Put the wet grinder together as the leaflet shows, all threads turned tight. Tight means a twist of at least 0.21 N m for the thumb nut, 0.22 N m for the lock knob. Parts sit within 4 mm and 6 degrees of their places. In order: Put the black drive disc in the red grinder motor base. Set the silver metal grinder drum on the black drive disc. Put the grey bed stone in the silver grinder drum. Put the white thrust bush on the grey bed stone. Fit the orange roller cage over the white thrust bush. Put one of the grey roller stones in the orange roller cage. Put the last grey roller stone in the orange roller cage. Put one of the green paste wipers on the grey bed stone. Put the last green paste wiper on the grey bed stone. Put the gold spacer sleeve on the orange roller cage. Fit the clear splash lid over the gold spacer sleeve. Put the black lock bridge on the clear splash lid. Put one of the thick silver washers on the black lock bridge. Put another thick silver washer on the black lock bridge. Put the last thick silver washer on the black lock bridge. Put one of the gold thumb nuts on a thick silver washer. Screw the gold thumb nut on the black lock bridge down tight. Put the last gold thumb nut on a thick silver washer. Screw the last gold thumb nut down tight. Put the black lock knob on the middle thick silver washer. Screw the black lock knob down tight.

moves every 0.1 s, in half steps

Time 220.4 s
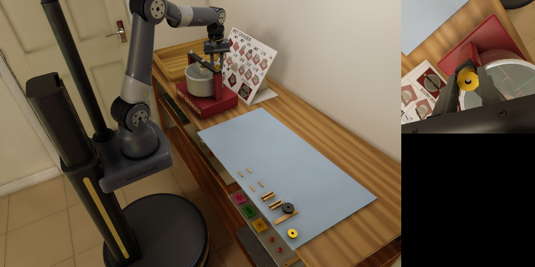C541 R506647535500600500400500499028e452558477

R499502497501606498500
R499500497500606500500
R499500497500606500500
R499500497500606500500
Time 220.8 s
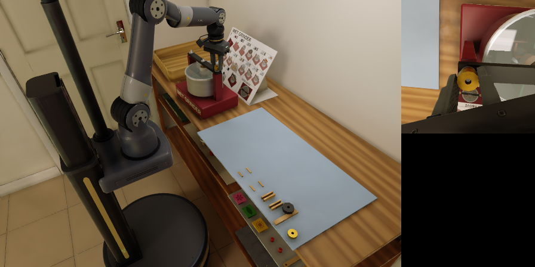C541 R506647535500600500430500571028e452558477

R499500497500604500500
R499500497500604500500
R499500497500606500500
R499500497500604500500
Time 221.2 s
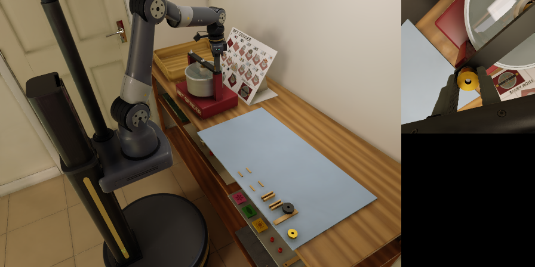C541 R506647535499600500501500600028e452558477

R499500497500604500500
R499500497500604500500
R499500497500606500500
R499500497500606500500
